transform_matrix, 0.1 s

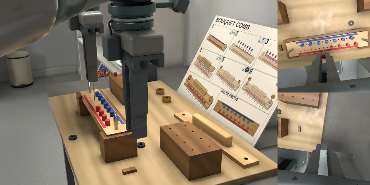R 452 -431 184, 0 0 -100, -2 -100 0, 18. L 464 -83 172, 0 0 -100, -2 -100 0, 11. Camera 273 -921 441, 33 88 -35, 93 -37 -3
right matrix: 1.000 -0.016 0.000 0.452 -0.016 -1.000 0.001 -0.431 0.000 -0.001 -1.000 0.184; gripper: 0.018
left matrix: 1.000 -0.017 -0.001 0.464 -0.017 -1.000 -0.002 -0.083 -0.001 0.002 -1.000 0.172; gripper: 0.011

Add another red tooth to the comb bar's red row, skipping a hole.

right matrix: 1.000 -0.016 0.000 0.453 -0.016 -1.000 0.001 -0.431 0.000 -0.001 -1.000 0.184
left matrix: 1.000 -0.017 -0.001 0.466 -0.017 -1.000 -0.002 -0.083 -0.001 0.002 -1.000 0.142; gripper: 0.000
